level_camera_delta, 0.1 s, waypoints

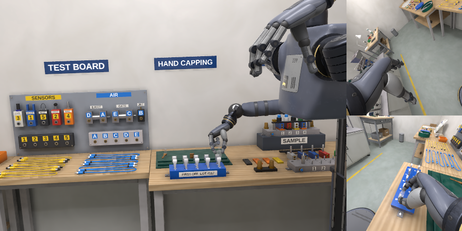R 191 399 1366, 2 87 -50, -100 -1 -4, 9, tips 15 31 125, 15 64 126, 7 45 63, -10 43 56, -22 42 51. L 220 20 631, 0 100 0, 100 0 4, 96, tips 15 12 123, 21 -106 124, 4 -106 125, -13 -107 122, -28 -104 102. Base. Camera 505, -1 17 99, 100 4 0

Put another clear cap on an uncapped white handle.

R500505499501500501491t502508497i501491498m500500500r500499500l500500500 L500500499 B500500500
